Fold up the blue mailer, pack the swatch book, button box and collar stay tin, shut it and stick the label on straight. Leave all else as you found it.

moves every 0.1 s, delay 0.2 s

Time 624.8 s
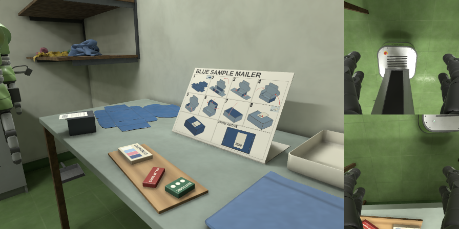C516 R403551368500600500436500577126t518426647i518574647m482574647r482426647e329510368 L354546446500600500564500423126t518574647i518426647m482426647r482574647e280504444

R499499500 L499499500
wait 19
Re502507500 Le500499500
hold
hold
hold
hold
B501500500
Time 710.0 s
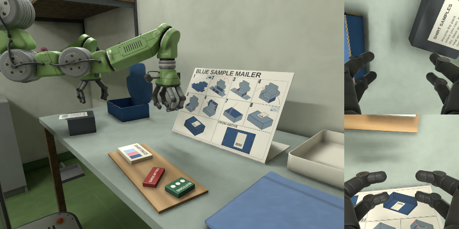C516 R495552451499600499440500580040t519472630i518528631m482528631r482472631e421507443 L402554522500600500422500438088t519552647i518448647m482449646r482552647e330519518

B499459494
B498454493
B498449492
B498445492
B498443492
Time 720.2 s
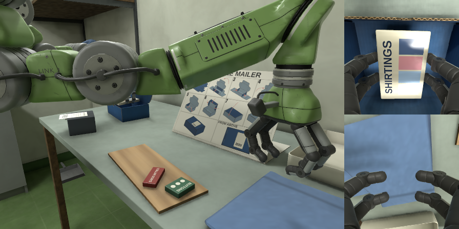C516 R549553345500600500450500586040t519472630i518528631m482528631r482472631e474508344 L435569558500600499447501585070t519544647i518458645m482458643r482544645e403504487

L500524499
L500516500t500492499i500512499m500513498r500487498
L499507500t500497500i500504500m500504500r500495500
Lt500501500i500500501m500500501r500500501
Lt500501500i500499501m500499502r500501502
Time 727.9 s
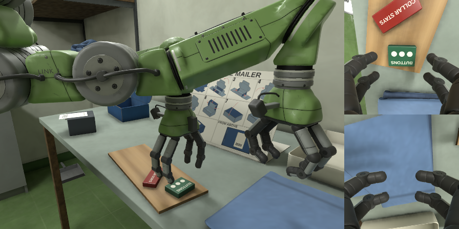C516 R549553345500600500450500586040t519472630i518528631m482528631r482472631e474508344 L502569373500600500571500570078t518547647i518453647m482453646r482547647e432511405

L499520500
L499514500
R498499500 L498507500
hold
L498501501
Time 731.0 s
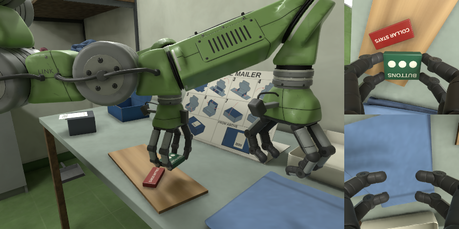C516 R549553345500600500450500586040t519472630i518528631m482528631r482472631e474508344 L497566388501600499553500585055t518537646i518465645m482465645r482537646e424517413

L483485550501480501500
L483489551501484501500
L482494553501487502500e483494519
L482497553500490501500
L482499553500491501500
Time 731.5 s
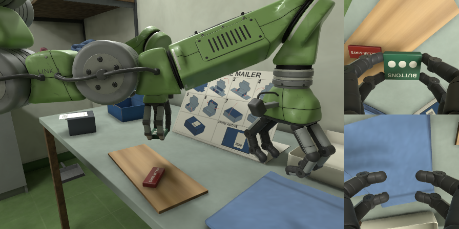C516 R549553345500600500450500586040t519472630i518528631m482528631r482472631e474507344 L487558414501600500517500599055t518537646i518465645m482465645r482537646e413519424

L482500553501491501500
L482499553501491501500
L482499553501491500500
L482498553501491500500
L482498552501491501500
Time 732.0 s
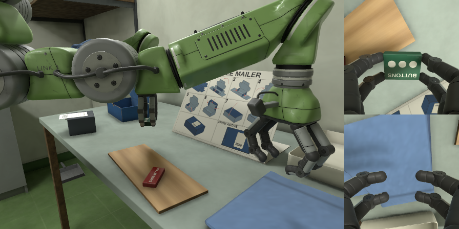C516 R549553345500600500450500586040t519472630i518528631m482528631r482472631e474507344 L477557442500600499499501600055t518537646i518465645m482465645r482537646e404518433

L481499553501491501500
L481499553501491500500
L482499553501491500500m500508499
L482499553501491500500
L482498552501491500500
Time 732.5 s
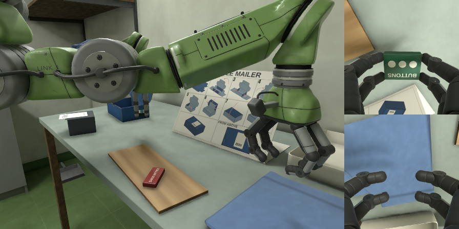C516 R549553345500600500450500586040t519472630i518528631m482528631r482472631e474507344 L466557471500600499482501598055t518537646i518465645m482465645r482537646e399518439

L482498552501491500500
R499499500 L482499552501491501500i500508499r500490498
L482499552501491500500
L482498552501491500500
L482498552501491500500
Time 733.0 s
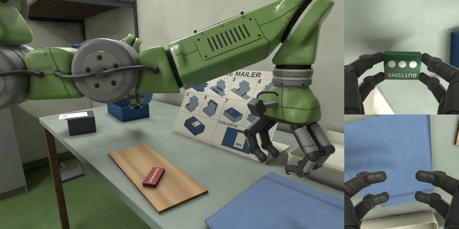C516 R549553345500600500450500586040t519472630i518528631m482528631r482472631e474507344 L456557499500600499466501594055t518537646i518465645m482465645r482537646e401516450

L482498552501491500500
L482499552501492500500
L483499549501493500500
L484500546502494500500
L485502542
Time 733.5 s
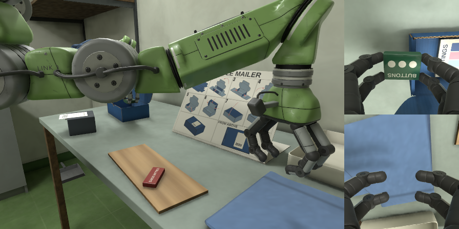C516 R549553345500600500450500586040t519472630i518528631m482528631r482472631e474507344 L445557527500600499451501587055t518537646i518465646m482465645r482536646e403513466

L486503538
L487504536
Re501501500 L489506534e501487524
L492516527e500493518
Re502501500 L494526517e500506511
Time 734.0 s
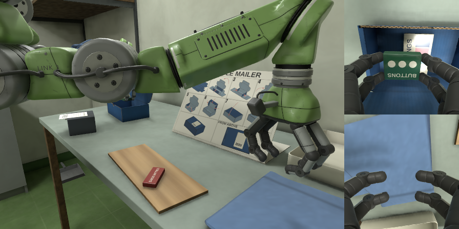C516 R549552345500600500450500586040t519472630i518528631m482528631r482472631e474507344 L437559549499600499446500584055t518537646i518465646m482465645r482536646e403509482

L497532507
L499532501
L500526499501499499500
L500518498t500496499i500507499m500506499r500493499
L500507499t500499500i500502500m500502500r500497500
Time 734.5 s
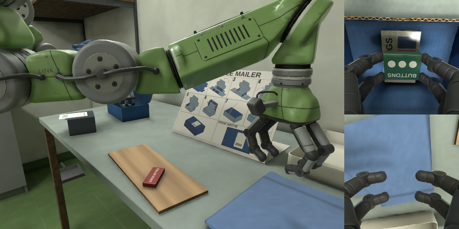C516 R549552346500600500450500586040t519472630i518528631m482528631r482472631e474507344 L434573558499600499446500584055t518537646i518465646m482465645r482536646e403511487

Lt500500501i500500501m500500501r500500501
L500498499t500501501i500499501m500499502r500501501
Lt500502501i500498501m500498502r500502501
L499498499t500503501i500498501m500498502r500502501
Lt500502500
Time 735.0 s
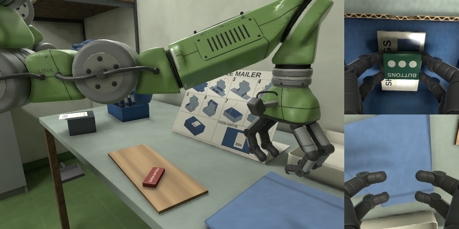C516 R549552345500600500450500586040t519472630i518528631m482528631r482472631e474507344 L434577558500600500446500584058t518538647i518464646m482464646r482538646e403513487

L499499499t500503500i500496500m500496500r500503500
Lt500504500i500494500m500494500r500505500
Lt500505499i500493499m500493499r500506499
Lt500504500
Lt500503500i500496500
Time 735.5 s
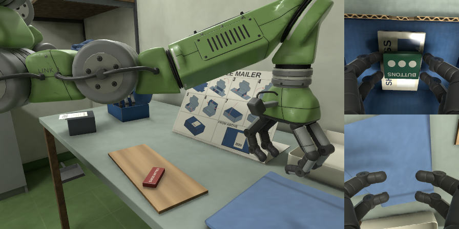C516 R549552345500600500450500586040t519472630i518528631m482528631r482472631e474507344 L434577558500600500446500584069t518543647i518458647m482458647r482543647e403513487

Lt500502500i500498500m500498500r500502500
hold
Lt500503500i500497500m500497500r500503500
Lm500497500r500503500
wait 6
R499500498 L499498498
hold
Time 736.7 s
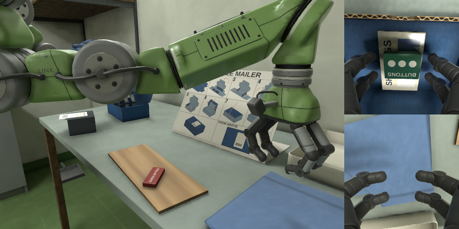C516 R549552345500600500450500586040t519472630i518528631m482528631r482472631e474507344 L434577558500600500446500584082t518549647i518451647m482451647r482549646e403513487

hold
hold
L502489499500501500500
L504477499t500496500i500502500m500502500r500497500
L503465498t500491494i500508495m500508495r500491495
L501461493t500488490i500512491m500511491r500488491
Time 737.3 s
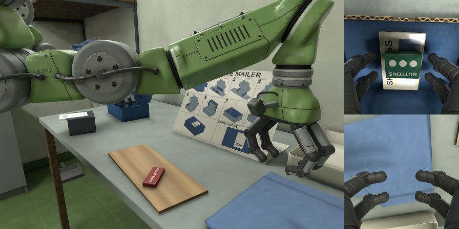C516 R549553345500600500450500586040t519472630i518528631m482528631r482472631e474508344 L434575558500600500446500584082t518549647i518451647m482451647r482549646e403512487

L504470477500497500500t500490489i500513487m500512487r500487486
L509484459499494500500i500506492m500506492r500495493
L512494450499493501500i500504493m500504493r500496493
L512498448499493501500i500503495m500503495r500498496
L512500448499493500500
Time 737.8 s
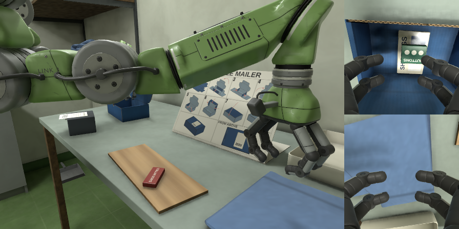C516 R549553345500600500450500586040t519472630i518528631m482528631r482472631e474508344 L438560548501600501443500582053t518535636i518466635m482465635r482534634e403510480

L512501448499493500500t500499497
L512501448498494501500t500496496
L512501448498494501500t500497500i500503499m500504499r500496499
L512501448499493500500t500500501i500499500m500500501r500499500
L512502448499493500500t500500499i500501500m500501500r500499500e494503473
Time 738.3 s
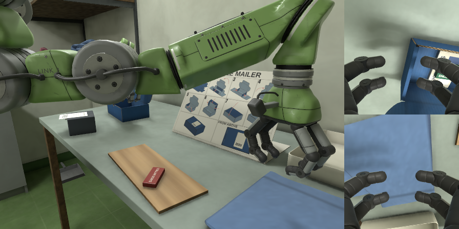C516 R549553345500600500450500586040t519472630i518528631m482528631r482472631e474507344 L446559521500600501433499574049t518534633i518469630m482468630r482532631e401518461

Re501499500 L512502448499493500500i500498501m500498501r500502501e492498474
L512501448499493500500t500499497m500499500r500501500
R499500500 L511501448499493500500r500501500
L512501448498493500500
L512501449498493500500
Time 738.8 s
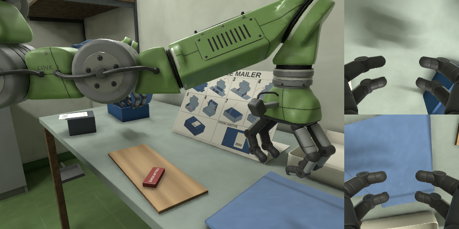C516 R549553345500600500450500586040t519472630i518528631m482528631r482472631e474507344 L454560493500600501424499565047t518532631i518469631m482469631r482531631e397520445

L512501448499493500500
L511501448499493500500
L511501448499493500500
L511501448499493500500
L512500449499493500500
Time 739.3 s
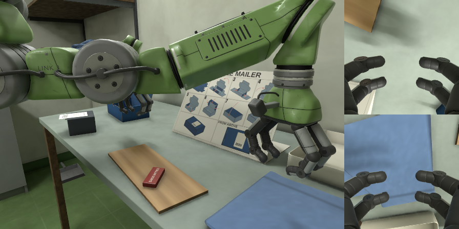C516 R549553345500600500450500586040t519472630i518528631m482528631r482472631e474507344 L462560465500600501416500554047t518532630i518468631m482469631r482531631e395523436

L511501449499493500500
L511501449499493500500
L511502449499494500500
L511504449499494499500
L511507450499494499500
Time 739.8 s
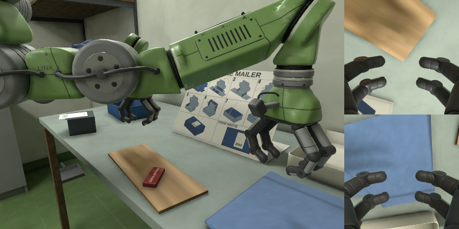C516 R549553345500600500450500586040t519472630i518528631m482528631r482472631e474507344 L470561438499600501409499542047t518532630i518468631m482469631r482531631e398526431

L511509450499495500500
L511510450499495500500
L511510450499495499500
L511509451499495499500
L511509452499495499500
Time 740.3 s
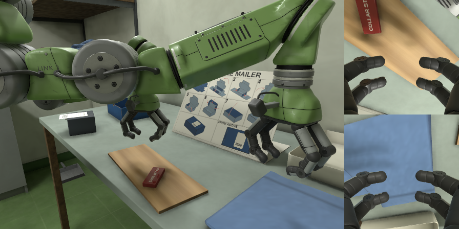C516 R549553345500600500450500586040t519472630i518528631m482528631r482472631e474507344 L478565410499600501405499532047t518532630i518468631m482469631r482531631e408529423

L509508459499496499500
L506506470499497499500
L502502484
hold
hold
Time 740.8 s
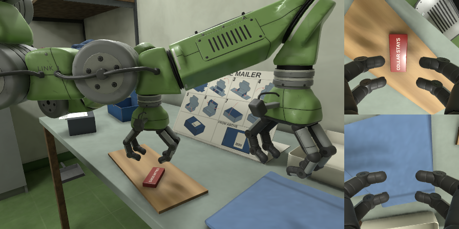C516 R549553345500600500450500586040t519472630i518528631m482528631r482472631e474507344 L485570388499600501403499524047t518532630i518468631m482469631r482531631e417532413

hold
hold
hold
hold
L499500501
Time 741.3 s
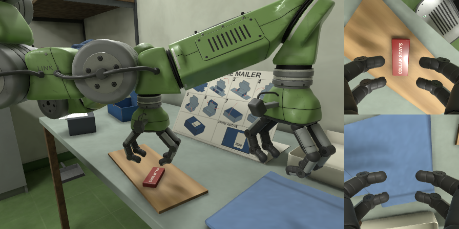C516 R549553345500600500450500586040t519472630i518528631m482528631r482472631e474507344 L485570386500600500403500524047t518532630i518468631m482469631r482531631e417533413

hold
hold
hold
L500509500
L501518500
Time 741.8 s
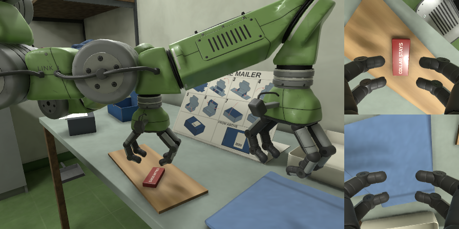C516 R549553345500600500450500586040t519472630i518528631m482528631r482472631e474507344 L485570386500600500403500524047t518532630i518468631m482469631r482531631e417533413

L502523501
L501523501499499500500
L499520501
L499514500500500499500
L498508500
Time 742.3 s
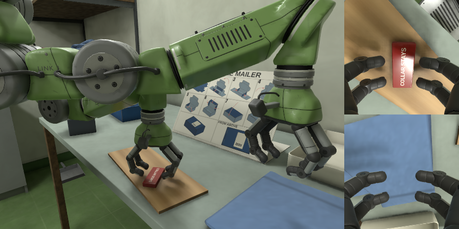C516 R549553345500600500450500586040t519472630i518528631m482528631r482472631e474507344 L486581387499600500403499523047t518532630i518468631m482469631r482531631e417536414

hold
hold
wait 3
R498498501
hold
hold
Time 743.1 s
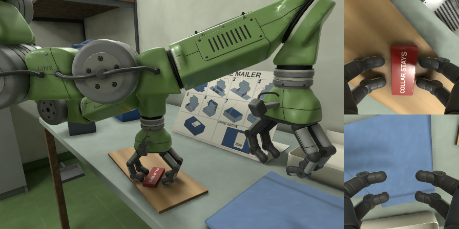C516 R549553345500600500450500586040t519472630i518528631m482528631r482472631e474507344 L486584386500600500403500524047t518532630i518468631m482469631r482531631e416538414

hold
Lt500500501i500502500m500501500r500499500
Lt500497500i500505499m500505499r500495499
Lt500495499i500509497m500509497r500491497
Lt500494498i500510497m500510497r500490497
Lt500494498m500508498r500492498
Lt500495499i500506499m500507499r500493499
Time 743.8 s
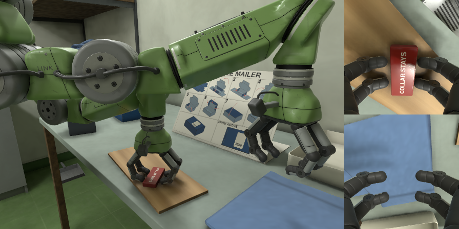C516 R549553345500600500450500586040t519472630i518528631m482528631r482472631e474507344 L486584386500600500403500524038t518528630i518474629m482474629r482526629e416538414

Lt500496499i500505499r500493498
Lm500507498
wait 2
L498484503
L497470508500502500500i500505498
L494471524500505500500
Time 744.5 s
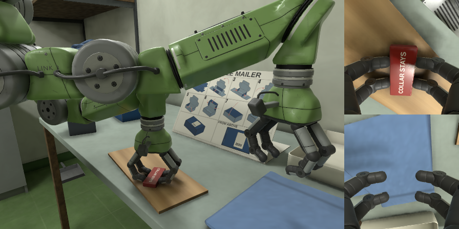C516 R549553345500600500450500586040t519472630i518528631m482528631r482472631e474507344 L486583387500600500403500524032t518525629i518477629m482476629r482524629e416538414

L489478541500509500500
L486481550500511500500
L486483552500511501500
L486484552501511501500
L486484551501511501500
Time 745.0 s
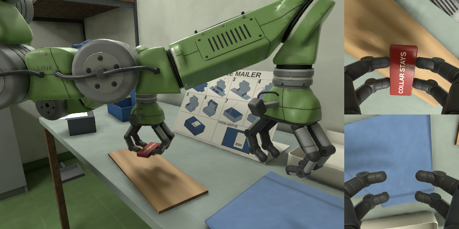C516 R549553345500600500450500586040t519472630i518528631m482528631r482472631e474507344 L481570405501600499407501537032t518525629i518477629m482476629r482524629e411536420

L486484551501511501500
L486485552501510500500
R499499501 L486490553501509500500
L486494554501508501500
L485497554501507501500
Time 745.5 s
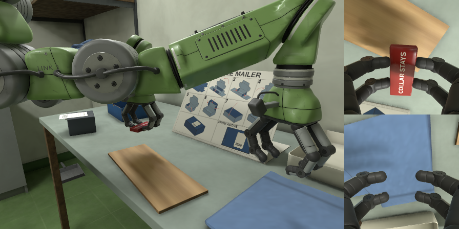C516 R549553345500600500450500586040t519472630i518528631m482528631r482472631e474507344 L473562432501600499416501554032t518525629i518477629m482476629r482524629e401528429

L485499554501506500500
L485499554501506500500
L485499554501506500500m500507497
L485499555501506500500
L485499554501506500500
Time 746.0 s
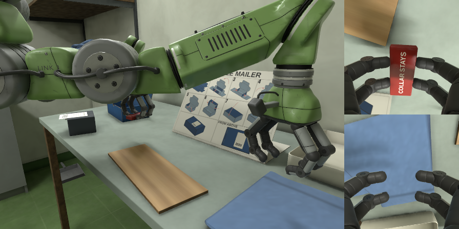C516 R549553345500600500450500586040t519472630i518528631m482528631r482472631e474507344 L464561461500600499424501565032t518525629i518477629m482476629r482524629e396525435

L485498554501506500500
L485498554501506500500
L485499554501506500500
L485499553501506500500
L485498554501506500500
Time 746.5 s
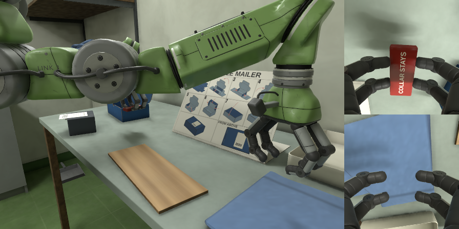C516 R549553345500600500450500586040t519472630i518528631m482528631r482472631e474507344 L455561490500600499432501573032t518525629i518477628m482476629r482524629e397522444

L485498554501506500500
L485498554501506500500r500493497
L485498553502506500500
L486498553502506500500
L486499552501505500500
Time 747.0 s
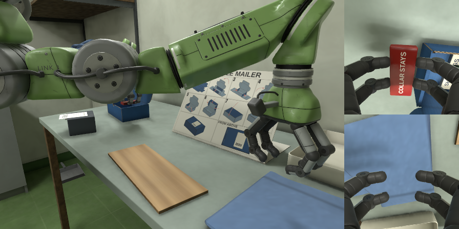C516 R549553345500600500450500586040t519472630i518528631m482528631r482472631e474507344 L447560518500600498440501580032t518525629i518477628m482476629r482524629e401518458

L486500548501504499500
L487501544
L489503540
L489505538t500498499
L490511533
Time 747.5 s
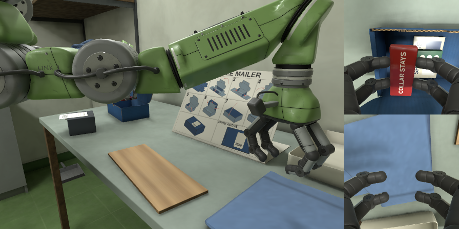C516 R549552345500600500450500586040t519472630i518528631m482528631r482472631e474507344 L439561544500600499446501584032t518525629i518477628m482476629r482524629e403512476

L493518526
L496526515t500497500
L498530505
L499525500
L499517499t500498499i500504499m500505498r500495498
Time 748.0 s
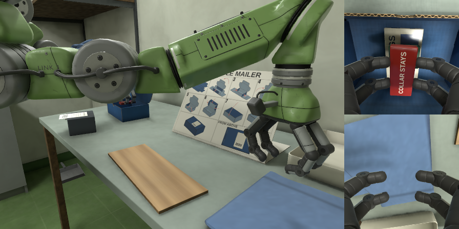C516 R549552346500600500450500586040t519472630i518528631m482528631r482472631e474507344 L435571558500600499446501584032t518525630i518477628m482477629r482524629e404510488

L499509499t500499500i500501500m500502500r500498500
L499502499t500501500i500499500m500499500r500501500
Lt500502500i500499500m500499500r500501500
Li500498500m500498500r500502500
Lt500503500i500498500m500498500r500502500
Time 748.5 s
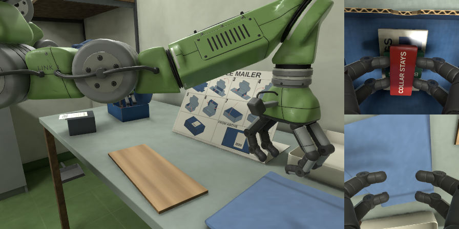C516 R549552345500600500450500586040t519472630i518528631m482528631r482472631e474507344 L435578558500600500446500584034t518526630i518476629m482475629r482525630e403513487

Lm500498500
Li500498500
Li500498501m500498501r500501501
Li500498501r500501501
Lt500501500i500497501m500497501r500503501
Lt500502500i500496500m500496500r500504500
L499498499i500496500m500497500
Lr500502500
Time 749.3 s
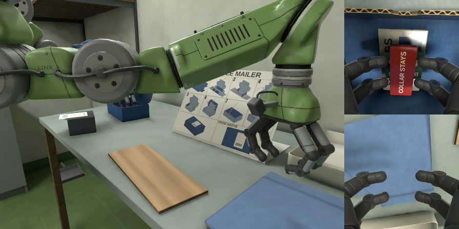C516 R549552345500600500450500586040t519472630i518528631m482528631r482472631e474507344 L435578558500600500446500584041t518530630i518472630m482472630r482528630e403513487

hold
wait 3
R499500498 L500499498
hold
hold
hold
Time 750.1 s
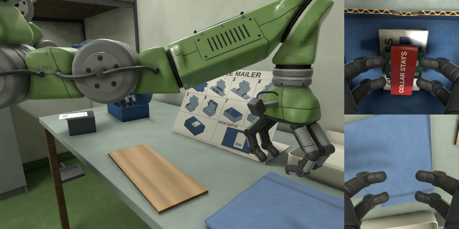C516 R549553345500600500450500586040t519472630i518528631m482528631r482472631e474507344 L435578558500600500446500584047t518532630i518469630m482469630r482531630e403513487

R492499512 L499489499
R484499526 L499477499t500498500i500502500m500502500r500497500
R477499536 L498467500t500496500i500504500m500505500r500495500
R474498542 L500464497
R473498544 L506474482500501500500t500494500i500504500m500505500r500495500
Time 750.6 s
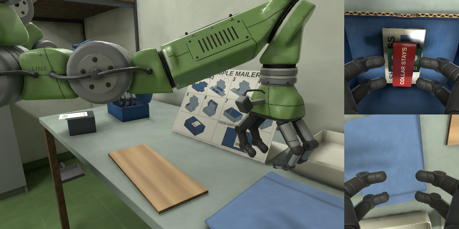C516 R545553352500600500450500586040t519472630i518528631m482528631r482472631e470508346 L435571557500600500446500584046t518531630i518469630m482469630r482530630e403512487

R473499544e482504513 L513486467i500504500m500505500r500495500
R473499544e486508512 L518492457499502501500i500504500
R473499544e487507512 L520492454t500498500i500504500r500498500e504503486
R473500544 L520493453499501501500t500501500i500502500m500502500r500498500
R474499543e491505511 L519493452500502500500t500498499i500505499m500506498r500494498
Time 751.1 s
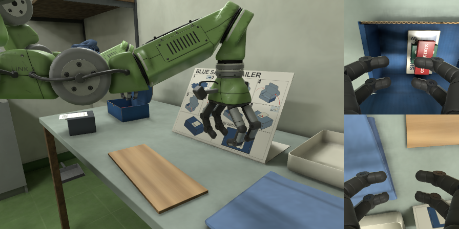C516 R529551377501600499450501586040t519472630i518528631m482528631r482472631e459510353 L441561544500600501448500585033t518524630i518475630m482477630r482523630e404512479

R478499536e494504510 L518493453499502500500t500501500i500500501m500500501r500499500e501506485
R483499527 L519493453t500498499i500504499m500503499r500497499
R491499515 L520493453499501500500t500500501i500499501m500497501r500503501
L520493452499502500500
L522493453499502501500t500500501i500498501
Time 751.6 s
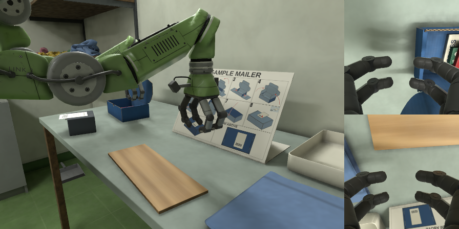C516 R517551395500600499450501586040t519472630i518528631m482528631r482472631e453511358 L453557519500600501450500586028t518523630i518479630m482480630r482520630e405517464

L524493456499502501500
L530494462499504500500
L534496468499505500500
L531497476499504500500
L524498483499503499500
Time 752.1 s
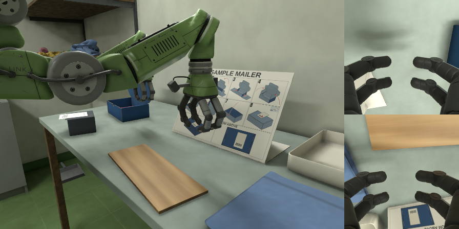C516 R517551396500600500450500586040t519472630i518528631m482528631r482472631e453511359 L468553497500600501455499589030t518523631i518477631m482477630r482522630e409516454

L512498491
L503498496
hold
L498499500500500500500
hold
